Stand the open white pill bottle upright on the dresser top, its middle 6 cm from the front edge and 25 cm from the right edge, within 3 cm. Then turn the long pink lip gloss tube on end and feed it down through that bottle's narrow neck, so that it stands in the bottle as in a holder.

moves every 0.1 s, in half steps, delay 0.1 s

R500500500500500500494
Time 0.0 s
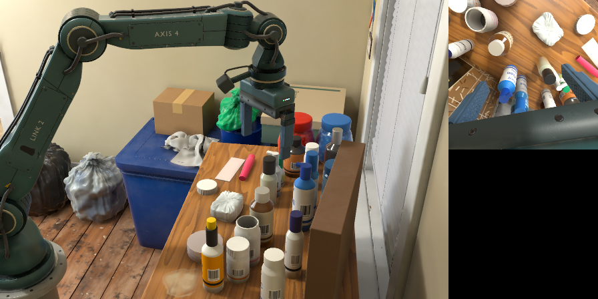C529 R520618466500600500444500583110

R497504488500496500500
R490512469500488500483
R481522443500476500500
R475532421500466500475
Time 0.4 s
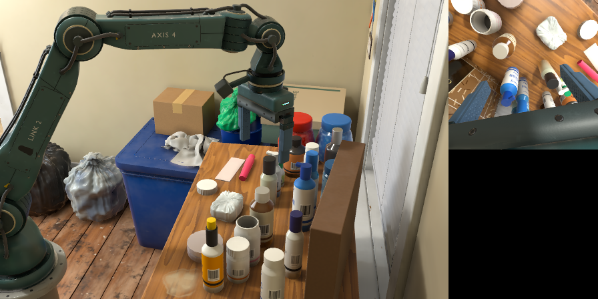C529 R518621460500600500437500578093

R471536408500460500500
R469540404500460500495
R473546417500466500500
R480552441500474500500
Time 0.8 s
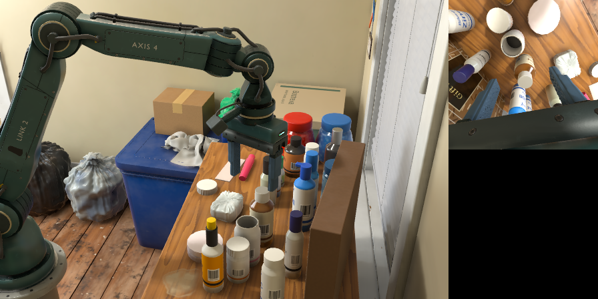C529 R512629442500600501419500558076

R490552465498482501500
R494548483498490501500
R499534494
hold
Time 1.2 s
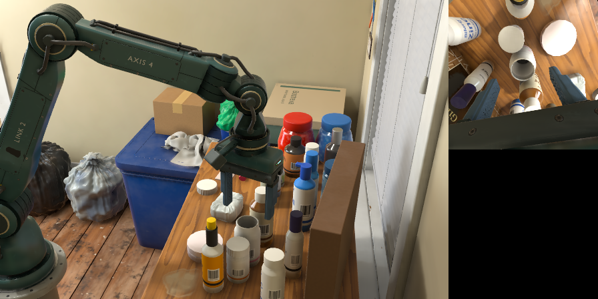C529 R510638437500600500414500551076

hold
hold
R498518501
R498538501
R500554500
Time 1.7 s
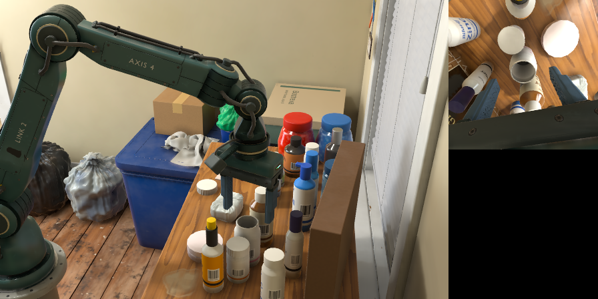C529 R510641437500600500414500551076

R500556500
R499552498
R499544498
R500526500
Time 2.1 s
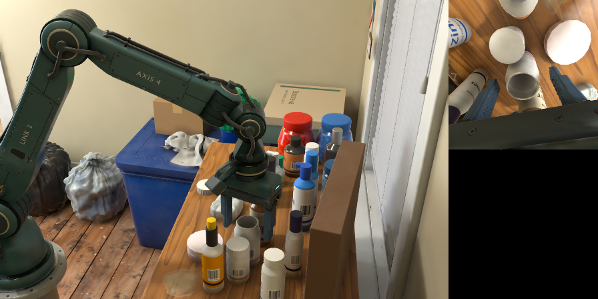C529 R510651437499600500414500551076

hold
hold
R500500500500500500460
R500500500500500500460
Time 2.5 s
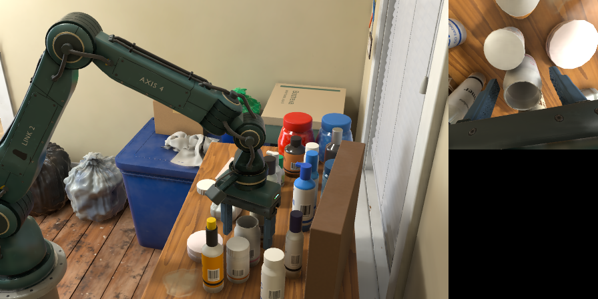C529 R510654437500600500414500551076

R500500500500500500460
R500500500500500500460
R500500500500500500490
R500500500499500498490
R500500500499500498490
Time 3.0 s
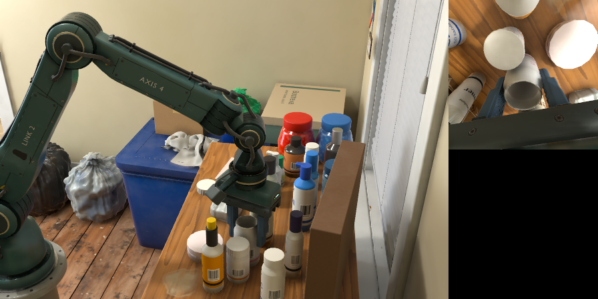C529 R510654437499600500414500551049

hold
hold
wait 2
R500478500
R497454504
